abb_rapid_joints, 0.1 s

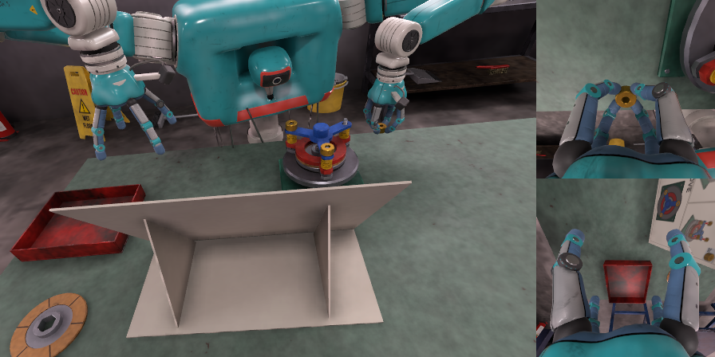R joints 106 97 -85 130 115 -89 115, 326 -339 224, -1 0 -100, 47 -88 -1, 126, tips 0 -73 123, 72 0 123, 0 72 123, -72 0 123. L joints 88 68 -84 135 -88 77 21, 326 215 89, -1 1 -100, 44 -90 -1, 22, tips 0 18 123, 18 0 123, 0 -18 123, -18 0 123. Torso joints 401. Base. Camera 854 -246 490, -74 21 -64, 34 94 -9
T_ROB_R: MoveAbsJ [106.0,96.6,-85.3,129.5,114.9,-88.9,115.5], vmax, fine, tool0;
T_ROB_R: g_MoveTo 126.1;
T_ROB_R: Set_thumb [0.0,-72.6,123.2];
T_ROB_R: Set_index [72.4,0.0,123.3];
T_ROB_R: Set_middle [0.0,72.4,123.3];
T_ROB_R: Set_ring [-72.4,0.0,123.3];
T_ROB_L: MoveAbsJ [87.6,67.6,-83.6,134.8,-88.3,77.3,20.6], vmax, fine, tool0;
T_ROB_L: g_MoveTo 22.4;
T_ROB_L: Set_thumb [0.0,18.1,122.6];
T_ROB_L: Set_index [17.7,0.0,122.6];
T_ROB_L: Set_middle [0.0,-17.7,123.0];
T_ROB_L: Set_ring [-18.2,0.0,123.0];
Set_torso [401.1];
Set_base [0.0,0.0,0.0];

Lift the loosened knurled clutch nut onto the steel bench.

T_ROB_R: MoveAbsJ [105.5,96.6,-85.5,129.8,114.4,-88.4,115.5], vmax, fine, tool0;
T_ROB_L: MoveAbsJ [81.4,68.8,-86.4,134.7,-95.9,74.2,-2.4], vmax, fine, tool0;
T_ROB_L: g_MoveTo 7.5;
T_ROB_L: Set_thumb [0.0,8.9,118.4];
T_ROB_L: Set_index [3.1,0.0,115.9];
T_ROB_L: Set_middle [0.0,-1.9,115.1];
T_ROB_L: Set_ring [-3.7,0.0,116.5];
Set_torso [405.0];
